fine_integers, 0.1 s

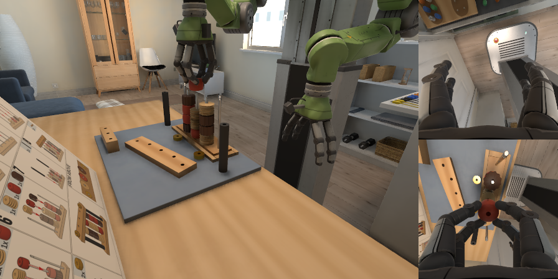R 370 -24 985, 0 0 -100, -98 -20 0, 23, tips 19 -19 146, 18 20 146, -18 15 145, -18 -15 145. L 141 197 808, 0 0 -100, -26 -97 0, 126, tips 18 74 147, 18 -74 147, -18 -74 147, -18 74 147. Base. Camera 665 528 1095, -47 -77 -43, -85 52 0
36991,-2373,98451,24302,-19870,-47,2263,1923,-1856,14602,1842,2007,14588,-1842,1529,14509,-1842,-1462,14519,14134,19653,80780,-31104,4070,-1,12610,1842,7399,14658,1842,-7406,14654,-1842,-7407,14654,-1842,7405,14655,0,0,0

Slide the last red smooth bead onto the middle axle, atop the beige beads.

36998,-2163,98382,24304,-19870,-44,768,1837,-726,14192,1942,387,14069,-1742,666,14169,-1742,-686,14273,14144,19650,80779,-31103,4070,-2,12610,1842,7402,14656,1842,-7410,14652,-1842,-7410,14652,-1842,7410,14652,-2,0,0
